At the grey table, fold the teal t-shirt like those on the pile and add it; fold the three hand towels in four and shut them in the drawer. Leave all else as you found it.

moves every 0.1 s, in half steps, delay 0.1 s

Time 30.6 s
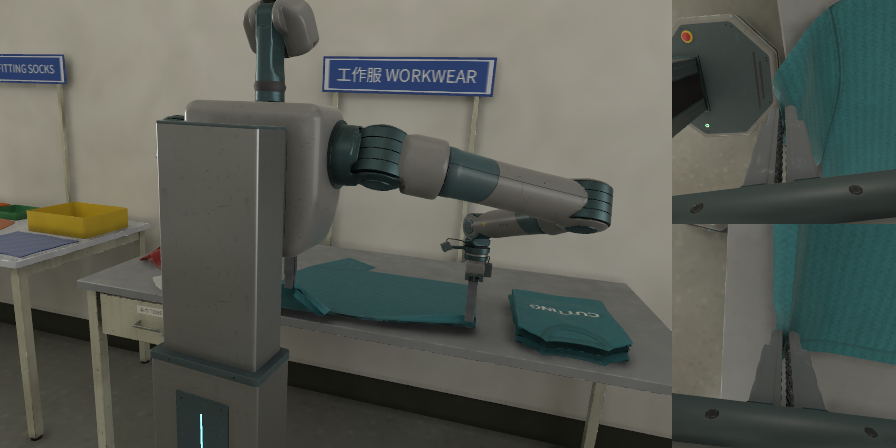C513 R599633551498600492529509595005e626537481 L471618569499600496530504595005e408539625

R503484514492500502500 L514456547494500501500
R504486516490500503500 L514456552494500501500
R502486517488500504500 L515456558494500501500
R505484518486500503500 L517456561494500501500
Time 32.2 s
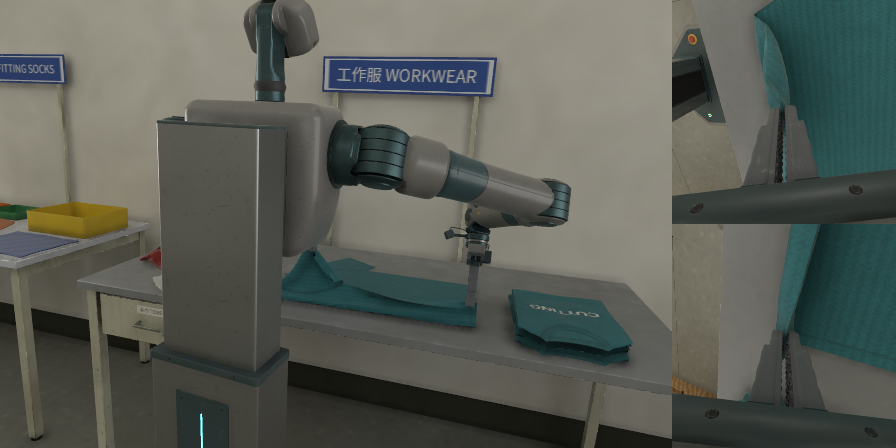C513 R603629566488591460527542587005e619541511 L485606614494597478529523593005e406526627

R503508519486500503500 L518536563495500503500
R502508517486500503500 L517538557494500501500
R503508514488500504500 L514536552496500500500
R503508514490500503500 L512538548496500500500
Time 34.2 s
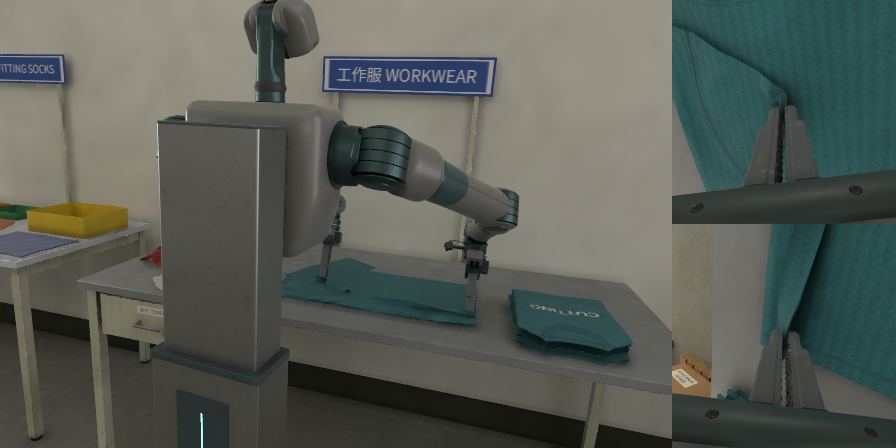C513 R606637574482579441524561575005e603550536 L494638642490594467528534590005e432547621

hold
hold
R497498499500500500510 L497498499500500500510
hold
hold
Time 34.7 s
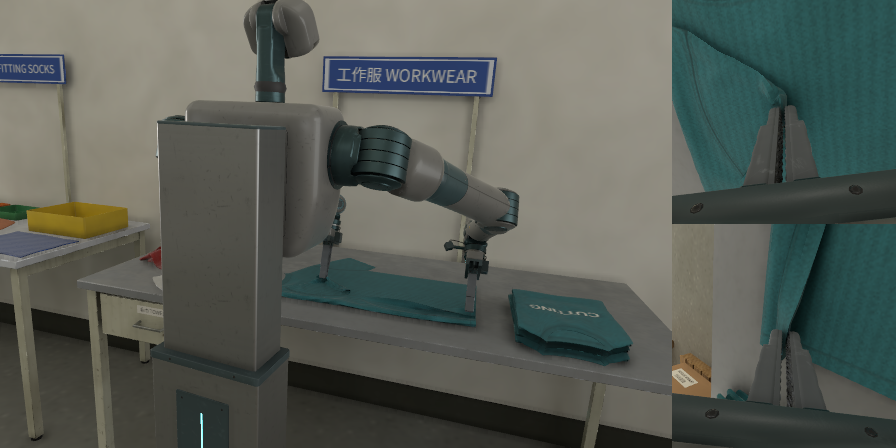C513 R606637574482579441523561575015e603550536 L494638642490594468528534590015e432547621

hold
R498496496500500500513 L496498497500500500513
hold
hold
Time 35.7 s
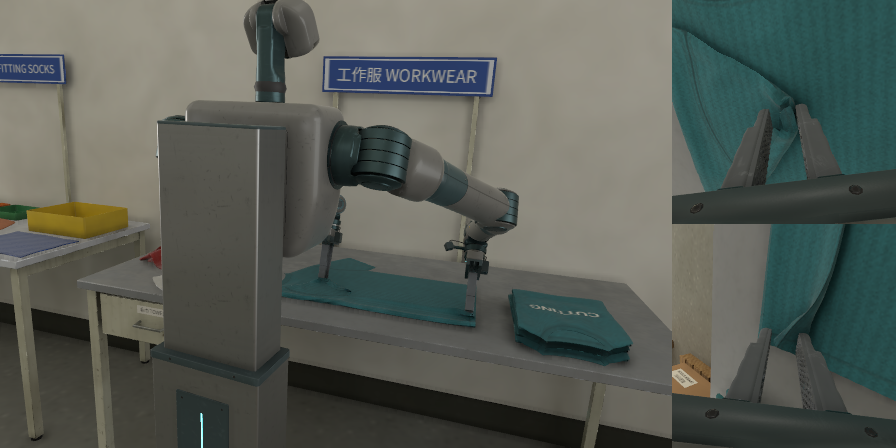C513 R606637574482579442523561576028e603550536 L494638642490594468528534590028e432547621

R501500515521500493500e522482477 L505504513515500494500
R504500520528500492503 L506506520519500492503
R507502526531500490500 L508504528521500493500
R508504532535500488500 L511502533523500492500
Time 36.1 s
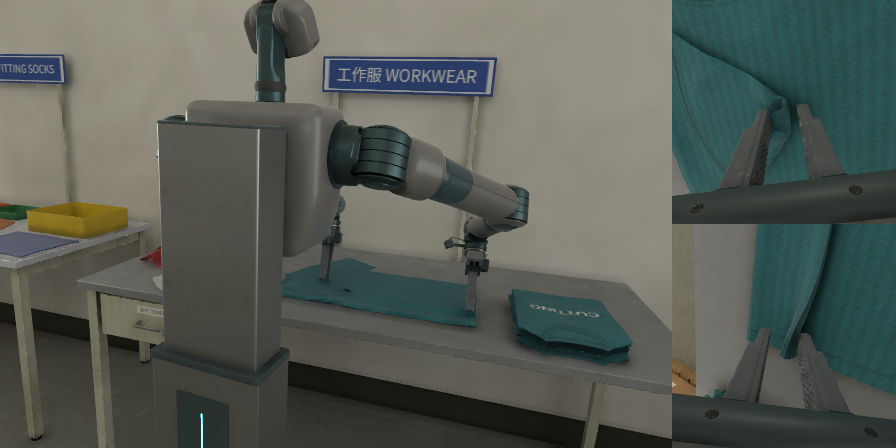C513 R607638578486588454526548584031e609547530 L496640645493597478529523593031e429546622

R511502542537500489500 L515500542525500491500
R513498550539500488503 L515498549525500491504e502486504
R516494555539500488500 L516496555525500491500e505488502
R516488555539500488503 L515488553523500492500
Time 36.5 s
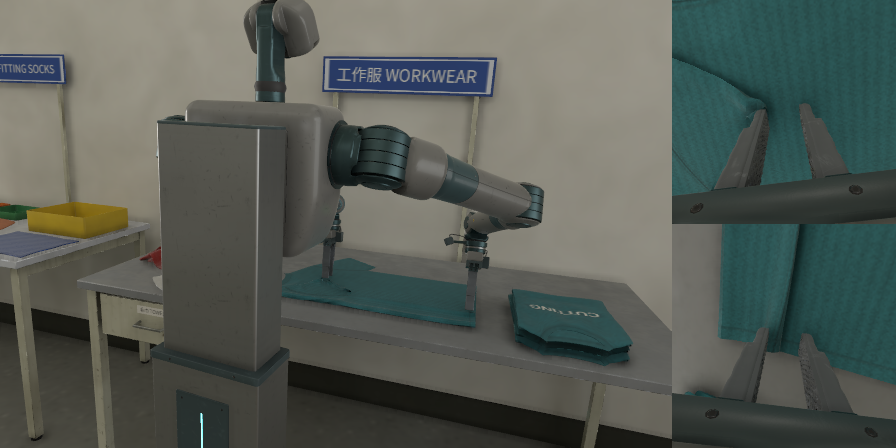C513 R610639586493596474528527592034e613544523 L498640654497600492530509595035e428543623

R512480548536500490500 L514482547518500495500
R508470541530500493500 L512468539510500497504
R509458534524500494500 L511454533
R508452528518502495503 L507446526
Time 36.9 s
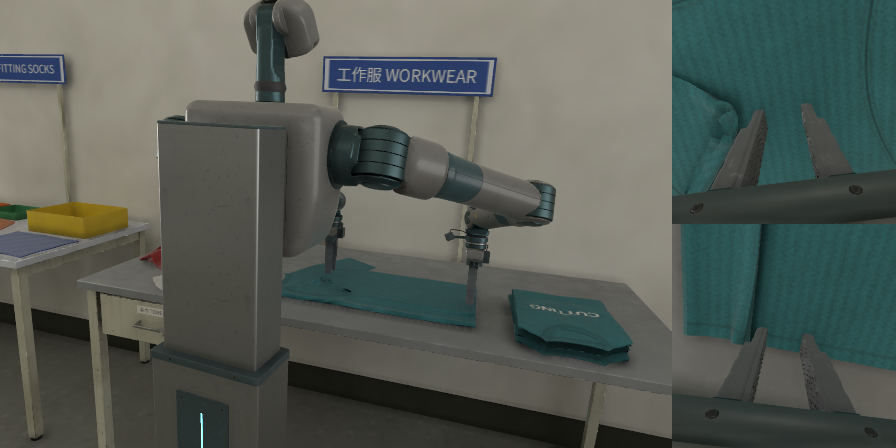C513 R612635594498600493529508595037e617542517 L501635661500600499530501595039e429541623

R504452520513502495500 L504448520502500499500
R500462513510500497500 L500458513
L499474507
hold
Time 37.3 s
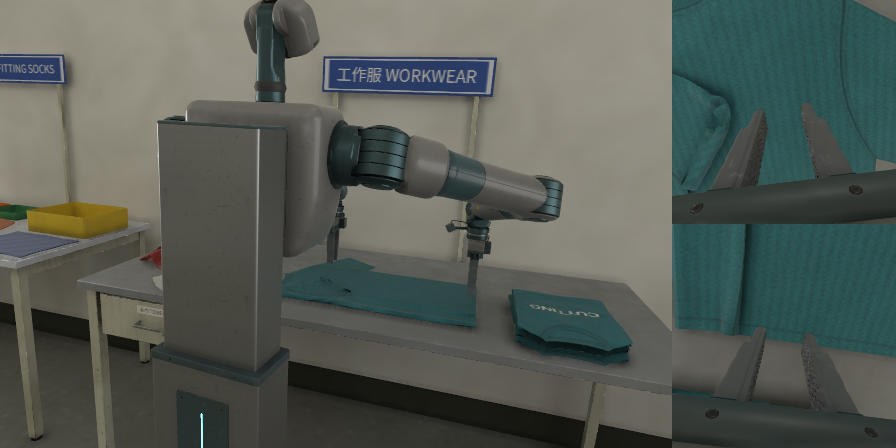C513 R613628597500600499530501596040e618539515 L502628664500600500530500595039e430537624

R499496498502500499500
hold
hold
hold
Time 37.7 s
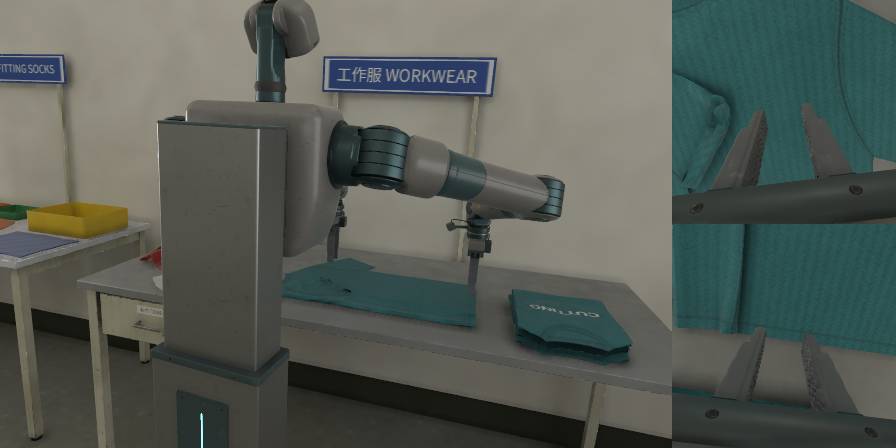C513 R613628597500600500530500596040e619539514 L502628664500600500530500595039e430537624

R495496498
L495498498 B501499500
R494496497 L494498497
R494498497 L493498495 B502498501
R490498494 L490498494 B503497501
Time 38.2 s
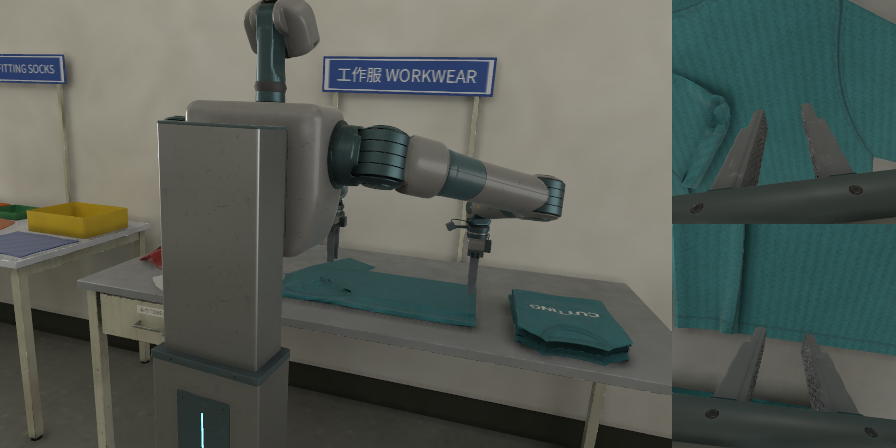C513 R613628597500600500530500596040e619539514 L502628664500600500530500595039e430537624

R487498493 L488498495 B503496500
R487498493 L488498495 B503496500
R486498491 L486498491 B504496501
R482496492 L484498491 B505495501
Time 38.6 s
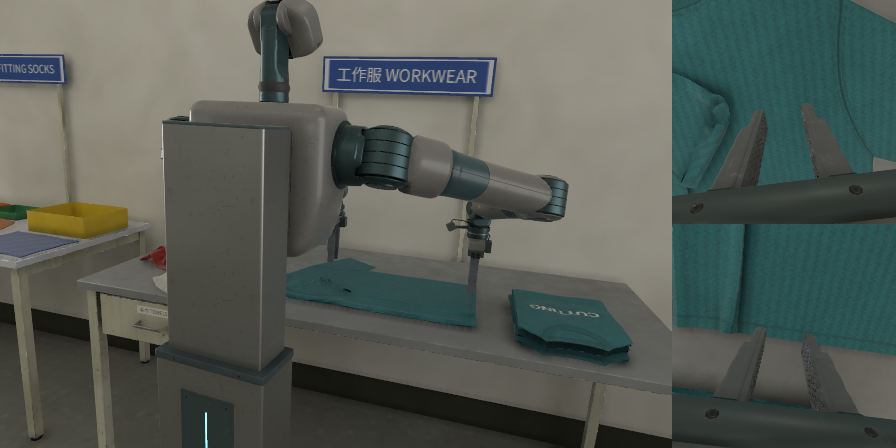C513 R613628597500600500529500596040e622539514 L502628664500600500530500595039e429537625

R479498491 L482498491 B505494501
R481498490500502500500 L482498491 B506493501
R479498486 L479498491e486494503 B506493501
R477496487 L478498489 B506493501
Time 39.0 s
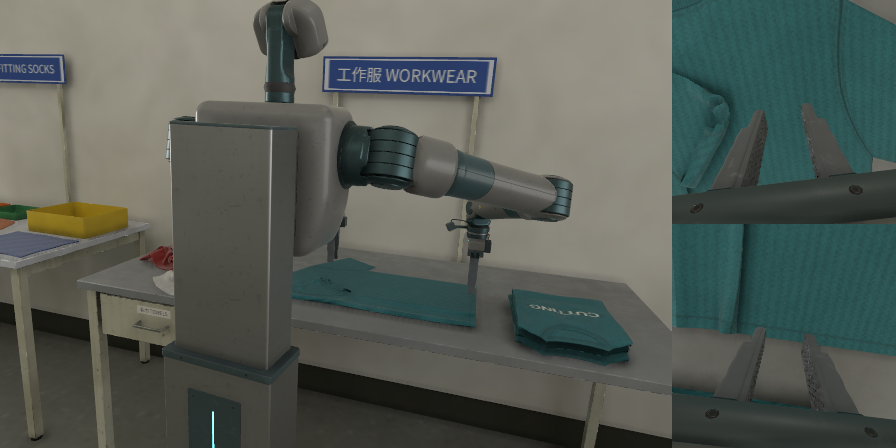C513 R613628597500600500529500596040e625539515 L502628664500600500530500596039e429537626

R476496485 L478498489 B507492501
R474496484 L476496488500502500500 B508492502
R474498484 L476498488 B508491502
R471500484 L473498487 B508491501
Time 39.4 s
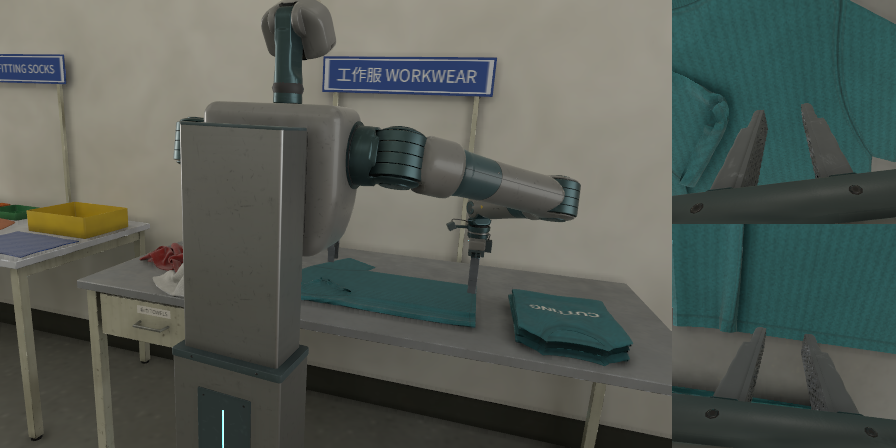C513 R614628597500600500529500596040e630539516 L502628665500600500530500596039e428535629

R470498482500502500500 L472498485 B509490501
R467498481 L469498484 B509490502
R467496484 L469498484 B509489502
R466498482 L468498485499502498500 B510489502
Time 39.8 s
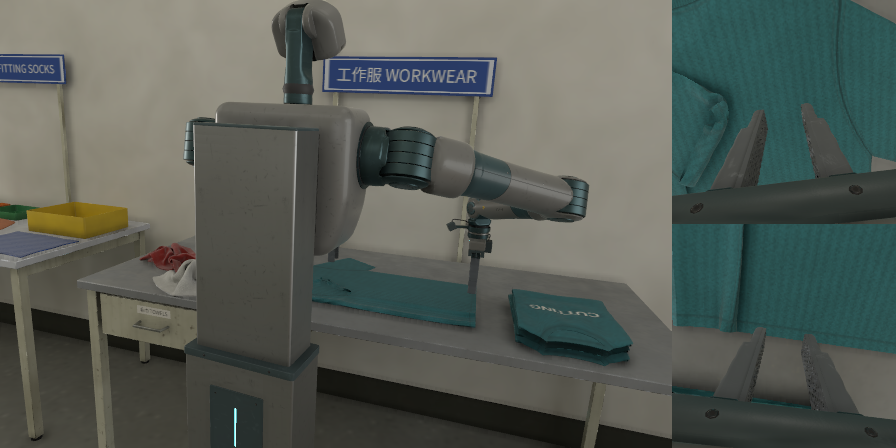C513 R614628597500600500530500595040e636539517 L502628664500600500529500596039e428535631

R465498480 L469498484 B510489502
R465500480 L468498485 B510489502
R465498480500502500500 L467498483 B511488502
R464496478 L465498484 B511488502
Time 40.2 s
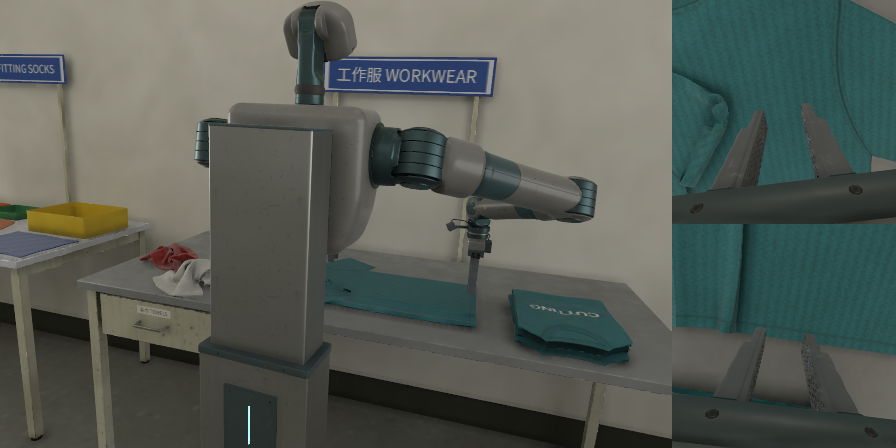C513 R613628597500600500529500596040e643540520 L502628665501600500530500595039e427534633

R464498478 L467498483498502501500 B511488502
R462498479e498498505 L466500481 B511488502
R462498479 L464498482 B511487502
R461496479498502501500 L464498482 B511487502
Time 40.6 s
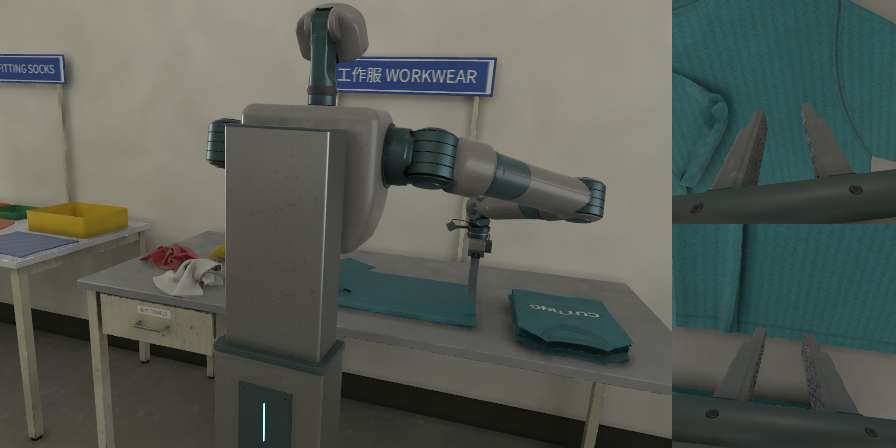C513 R614628597500600500530500596040e650539522 L503628665500600500530500595039e427534635

R462498477 L464498482 B512487502
R460498478 L464498482500502500500 B512487502
R460498477 L462500483 B512487502
R460498477 L463498480 B512487502
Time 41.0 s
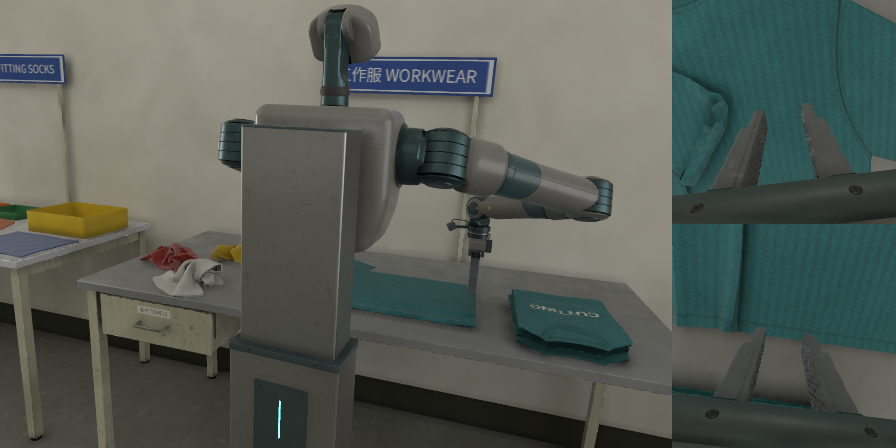C513 R614628597500600500530500595040e655540525 L503628665500600500530500595039e426534637

R462498476500502500500 L462498481e471490496 B511487502
R463498478 L464498482500502500500e473494495 B511487503
R462498476 L464498482e471494494 B512487503
R460498477 L464498482 B512487502
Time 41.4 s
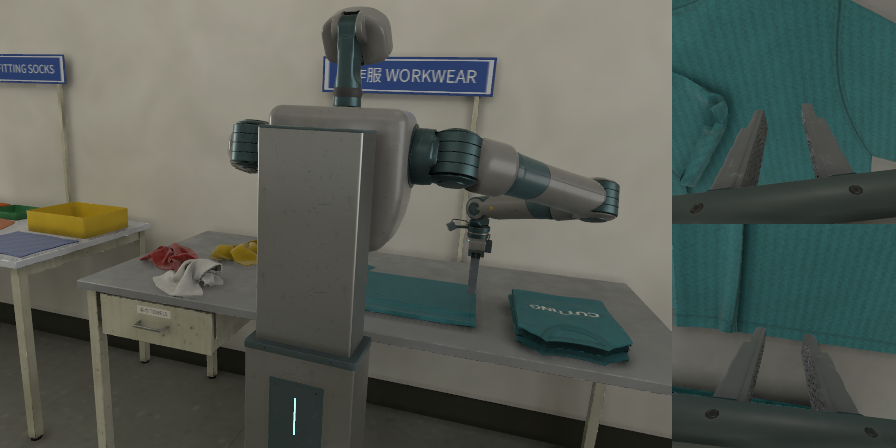C513 R614628597500600500530500595040e663541531 L502628665500600500530500595039e426532638

R463500478 L465500483 B511488502
R463498478 L465498483 B511488502
R463498478500502500500 L465498481500502500500 B511488502
R464498480 L465498481 B511488502
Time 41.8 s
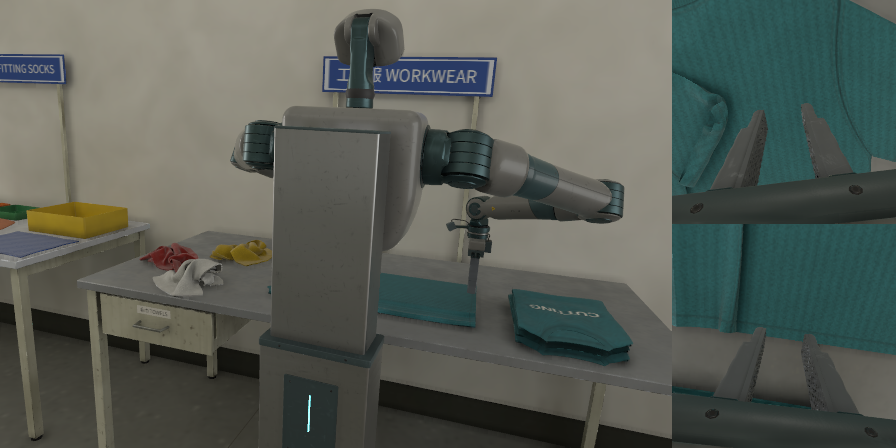C513 R614628597500600500530500596040e669542535 L503628665500600500530500595039e426532639

R464498480 L467498482 B510488502
R466498480 L468498484 B510488502
R466498480 L470498483 B510489502
R468498480 L470498483 B510490502
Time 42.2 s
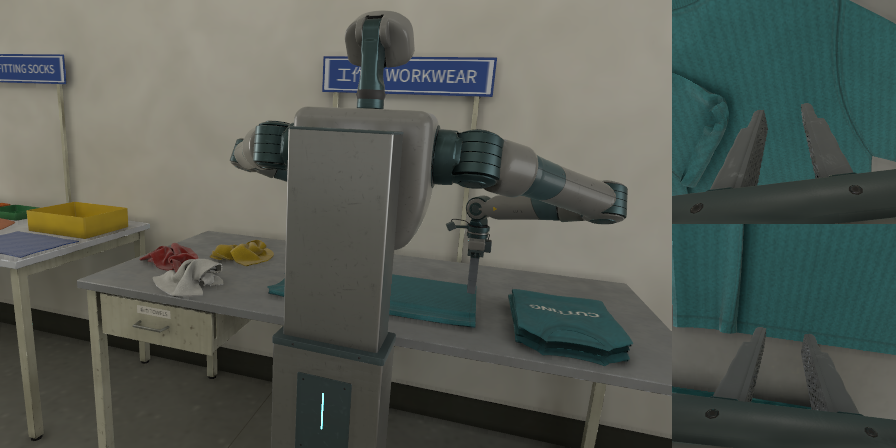C513 R614628597500600500530500595040e674544540 L502628665500600500530500595039e426531639

R467498482500502500500 L471500485500502500500 B509490501
R469498481 L471500485 B509490501
R472498482 L474498486 B509490502
R472498482 L474498488 B508491502
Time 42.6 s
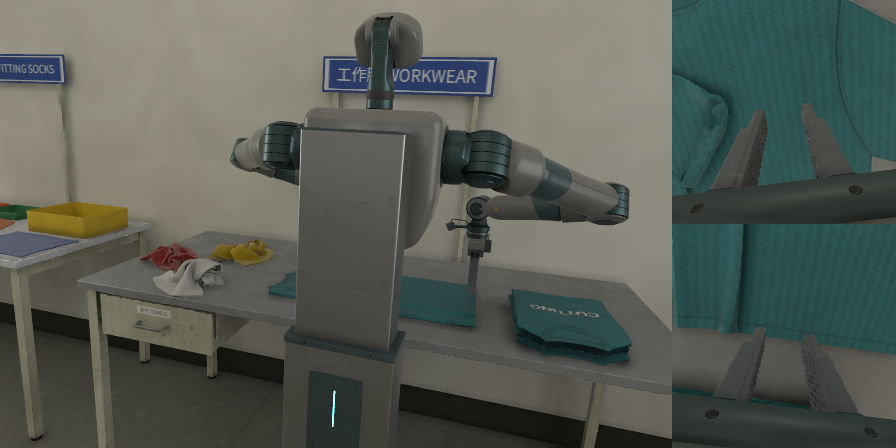C513 R613628597500600500530500595040e678545545 L502628665500600500530500595039e426531639

R473500484 L474498488 B507491501
R473498484 L476498487 B507492501
R478498486 L479498488 B507492502
R479498488500502500500 L480498489 B507493502
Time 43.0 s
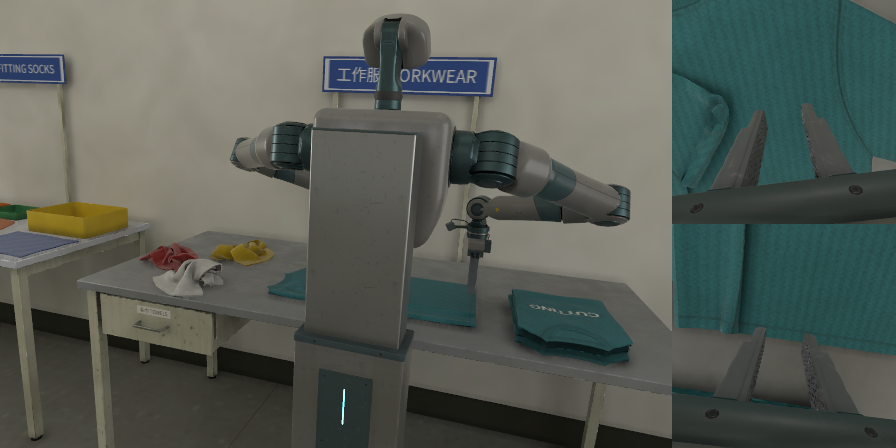C513 R613628597500600500530500595040e681546548 L502628665500600500530500595039e426531639

R479498488e496500511 L482498490500502500500 B506493501
R482498489 L482498490 B505494501
R482498490 L484498490 B505494501
R484498490 L484498490 B505495501
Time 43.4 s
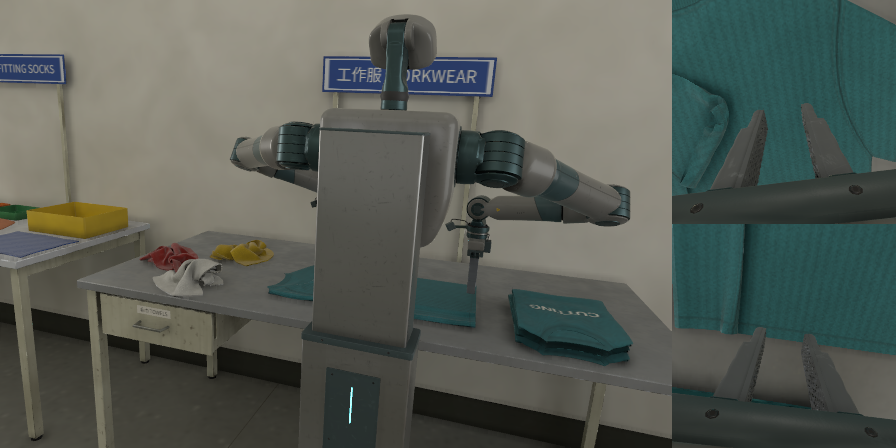C513 R613628597500600500530500595040e684547552 L502628665500600500530500595039e426531638

R487500491 L488498492 B504496500
R490500492 L490498493 B503497500
R490498492 L490498493 B503497501
R490498493 L491498495 B502497501
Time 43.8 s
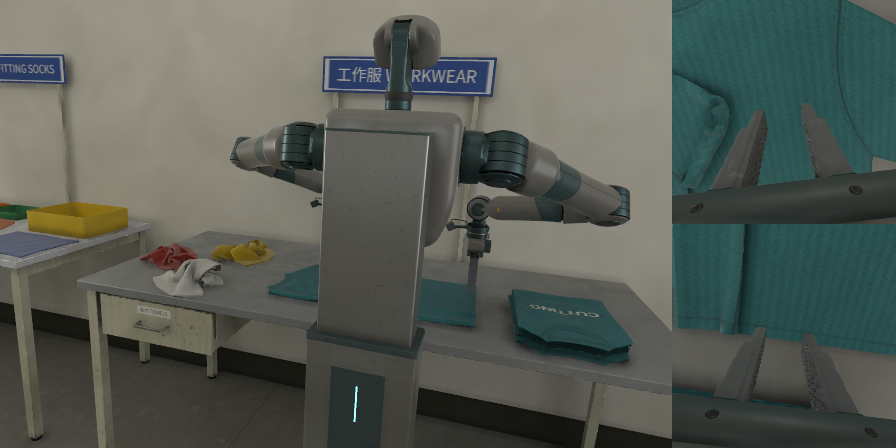C513 R613628597500600500530500595040e685548554 L502628665500600500530500595039e426531638

R493498494 L494498496 B502498500
L497498497
hold
hold
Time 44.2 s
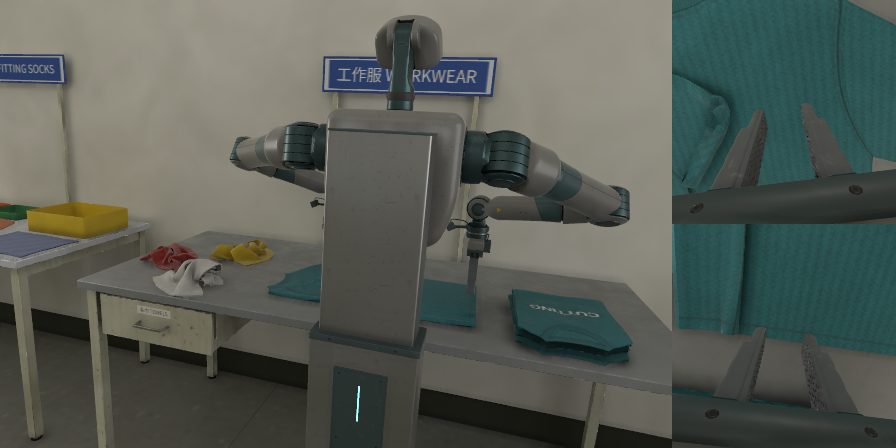C513 R613628597500600500530500595040e685548555 L502628665500600500530500595039e426530638

R498498496
hold
hold
hold
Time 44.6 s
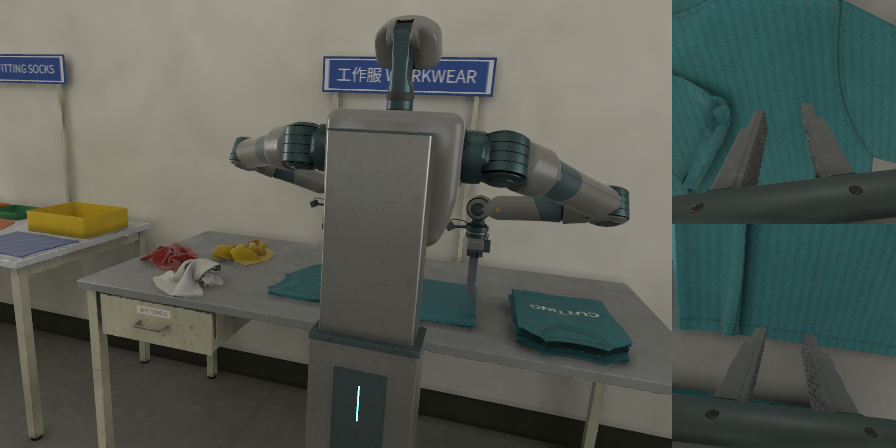C513 R613628596500600500530500595040e685548555 L502628665500600500530500595039e426530638

E506504
E518512
E527518
E523516
hold
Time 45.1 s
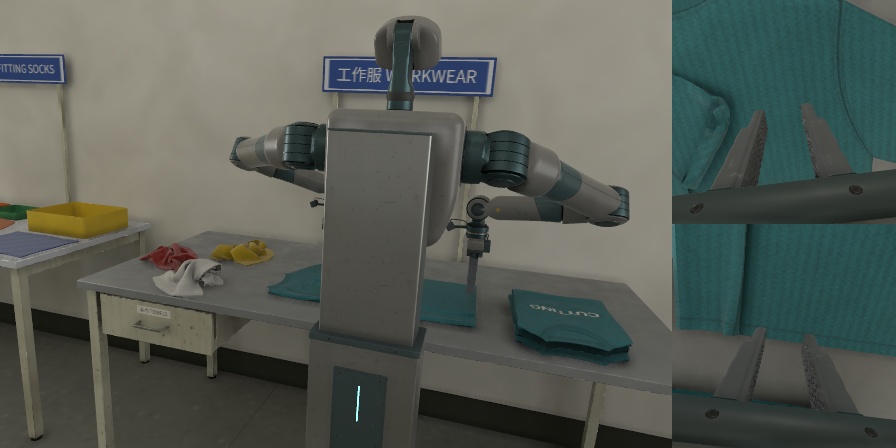C513 R612628596500600500530500595040e685548555 L502628665500600500530500595039e426530638

hold
hold
hold
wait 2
R506498519 L506498519
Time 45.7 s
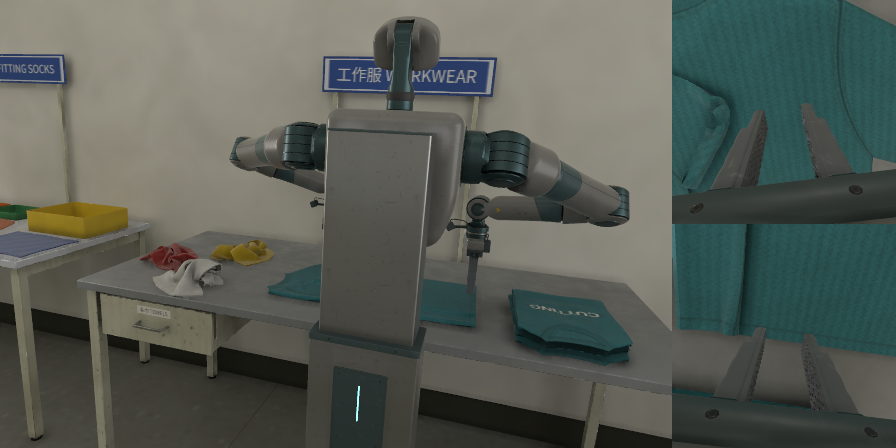C513 R612628596500600500530500595040e685548555 L502628665500600500530500595039e426530638

R516498543 L516498541
R525500570 L525498570
R531500589 L531500589
R534500603 L536502602
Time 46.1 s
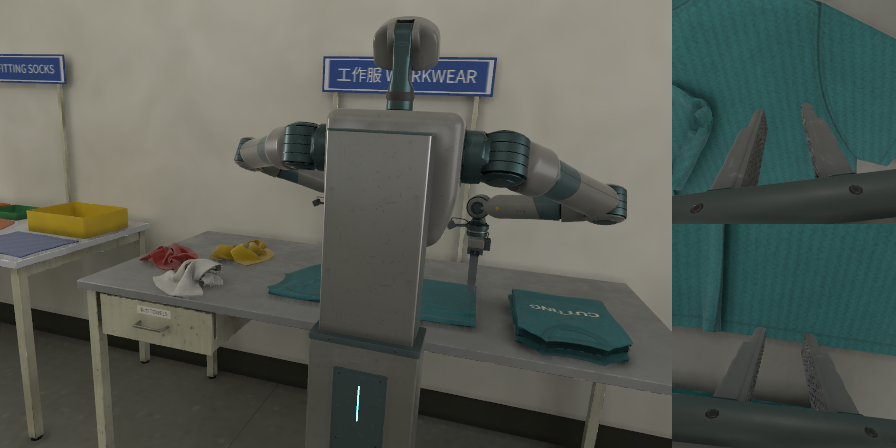C513 R616628606500600499530501595040e684547558 L505628675500600500530500595039e432531641

R536502608 L538502610e583508534
R536504610 L539502611e588508532
R538504608 L536504610e597510533
R536506602 L534506604e597518527
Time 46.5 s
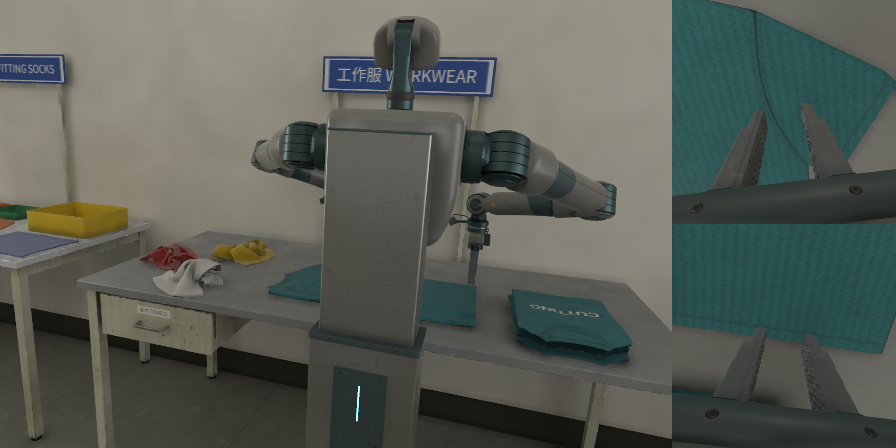C513 R622629626500600499530501595040e680546566 L511629694500600499530501595039e446533647

R533510592 L532508597503498501500
R528512584504498499500 L529510587
R524516572 L525514576
R519528557 L520528561
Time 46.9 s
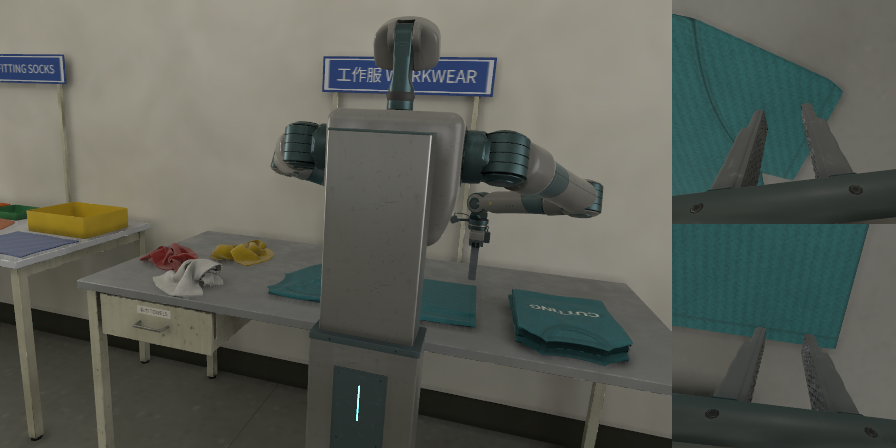C513 R627631639500600499529501596040e676546571 L516631708500600499529501596039e458535650

R515542546502500499500 L516542549
R511552532 L512552536
R508550523 L506552525
R504534511 L502534512
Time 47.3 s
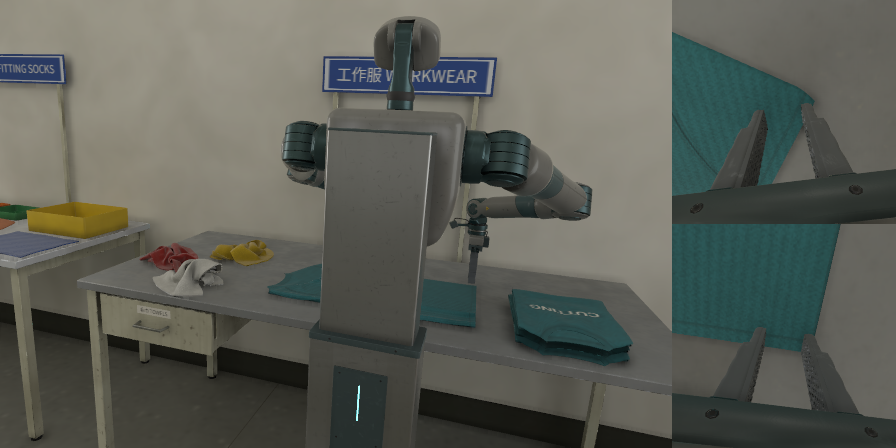C513 R630639648500600499529501596040e670550576 L519639718500600499529501596039e475543650

L499516503
hold
R499500498
L499498498
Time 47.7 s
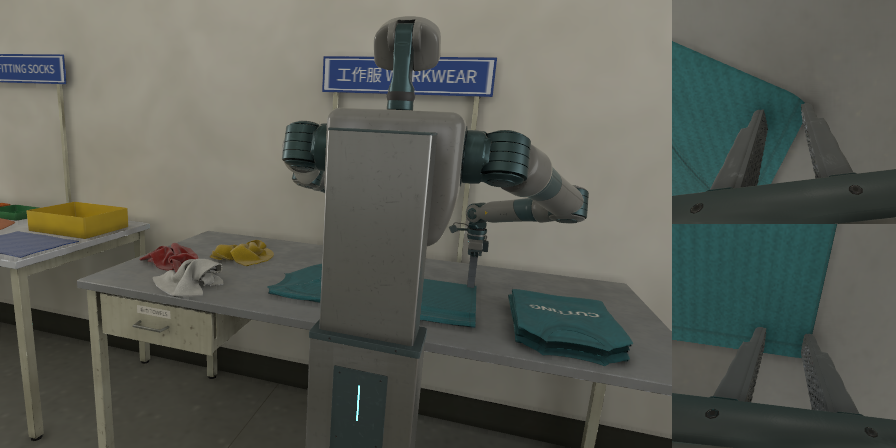C513 R630641648500600500529500596040e670551576 L519642718500600500529500596039e477545649

hold
hold
hold
hold
hold
